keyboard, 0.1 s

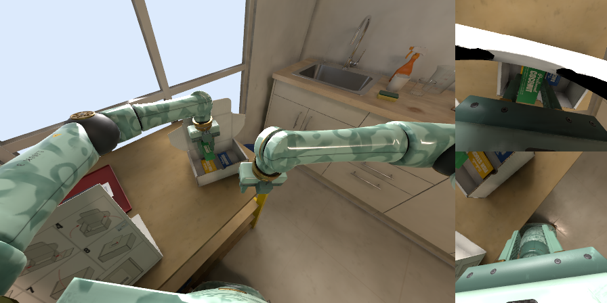R 74 419 241, -12 98 15, 99 11 8, 45. L -89 466 456, 0 100 -2, 92 1 40, 39. Base. Camera 1388, 0 73 69, 100 0 0

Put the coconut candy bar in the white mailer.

L> f20 s1 x7
